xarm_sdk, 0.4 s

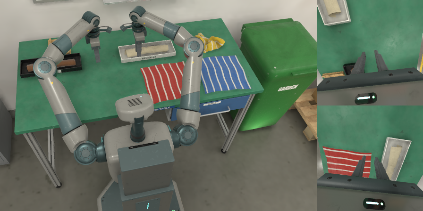R 639 -116 1012, 0 0 -100, 100 0 0, 33. L 638 120 1011, 0 -1 -100, -100 0 0, 34. Base. Camera -624 124 2195, 58 -18 -80, -23 -97 5
right.set_servo_cartesian([638.5, -116.2, 1012.3, -180.0, 0.0, 90.3])
right.set_gripper_position(221)
left.set_servo_cartesian([637.7, 120.2, 1011.3, -179.9, -0.5, -89.7])
left.set_gripper_position(224)
base.move(0.0, 0.0, 0.0)

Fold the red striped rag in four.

right.set_servo_cartesian([638.1, -117.4, 1012.4, -180.0, -0.1, 90.3])
left.set_servo_cartesian([637.3, 118.9, 1011.8, -179.9, -0.3, -89.7])
base.move(-20.7, -120.2, 0.0)
